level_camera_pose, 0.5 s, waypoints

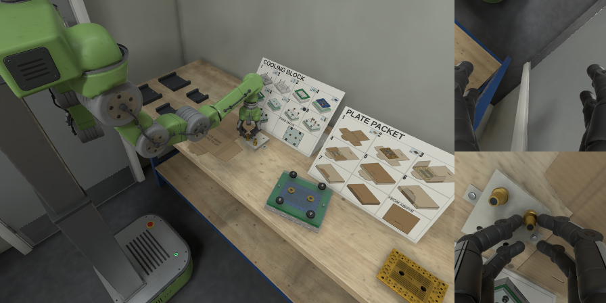R 98 788 896, 0 100 -1, -99 0 10, 15, tips 19 -15 147, 18 16 147, -18 15 147, -18 -15 146. L -720 841 1044, 0 100 0, -100 0 1, 126, tips 18 74 147, 18 -74 147, -18 -74 147, -18 74 147. Base. Camera 832, 0 71 70, 100 0 0
R524697474500600499401500510015t500500500i500500500m500500500r500500500 L320710511500600500400500501126t500500500i500500500m500500500r500500500 B500500500

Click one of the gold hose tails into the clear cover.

R524697474500600499401500510008t500503499i500497500m500491500r500508500
